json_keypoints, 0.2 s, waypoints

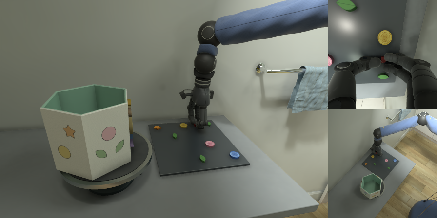R 861 -376 16, 6 -3 -100, 91 -40 6, 5, tips 0 -15 158, 15 13 160, -15 13 160. Camera 346 129 408, 76 -50 -42, -54 -84 2
{"arm": {"points": [853.5, -372.5, 136.1, 848.9, -370.7, 15.6, 872.1, -380.9, 17.2], "thumb": [0.0, -14.9, 158.3], "index": [15.2, 13.1, 160.1], "middle": [-15.2, 12.9, 160.1]}}

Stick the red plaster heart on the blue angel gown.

{"arm": {"points": [853.3, -372.7, 136.3, 851.1, -371.9, 15.9, 869.6, -380.1, 17.2], "thumb": [0.0, -11.0, 158.4], "index": [15.2, 8.1, 160.1], "middle": [-15.2, 7.9, 160.1]}}
